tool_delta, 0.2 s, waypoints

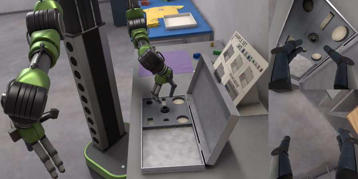R -319 492 478, 0 100 0, 75 0 -66, 126, tips 0 -75 146, 12 74 147, -12 74 147. L 65 672 977, -3 100 -2, 87 3 49, 57, tips 0 37 145, 12 -37 147, -12 -36 147. Base. Camera 778, -6 53 85, 99 12 0

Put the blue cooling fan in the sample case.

R500501500500500500500 L500500492500500500501t500500500i500499500 B500500500
